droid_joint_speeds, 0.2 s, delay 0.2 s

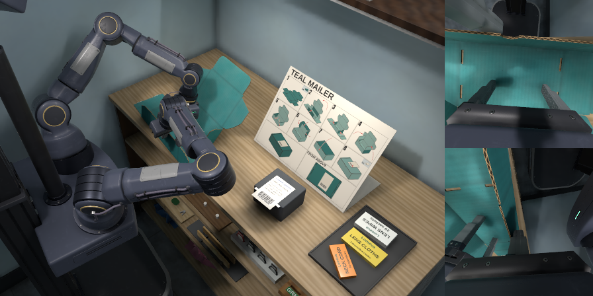R joints 32 61 77 119 -68 57 -11, 366 13 65, 0 49 -87, -100 1 0, 0. L joints 0 55 30 84 -37 75 44, 459 57 17, -27 0 -96, 1 100 0, 100. Torso joints 452. Base. Camera -42 -977 1043, 39 59 -71, 83 -56 -1

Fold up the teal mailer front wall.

[1.15, -0.46, 0.29, 0.95, -0.47, -0.80, 0.98, 1.00, 0.01, 0.01, 0.00, 0.00, 0.00, -0.01, -0.01, 0.09, 0.004, 0.000, 0.000, 0.00]
